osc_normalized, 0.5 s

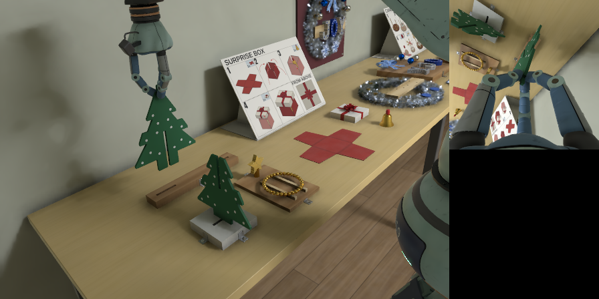R 575 -145 1086, 3 0 -100, 80 -60 3, 2, tips 0 -11 147, 5 6 144, -7 5 144. Base. Camera 273 562 1309, 20 -87 -46, -98 -18 -10

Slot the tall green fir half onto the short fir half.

[-0.514, 0.299, 0.432, 0.068, 0.053, 0.001, 0.95, 0.000, 0.009, -0.009, 0.012, -0.007, 0.008, -0.014, -0.007, 0.006, 0.000, 0.000, 0.000]
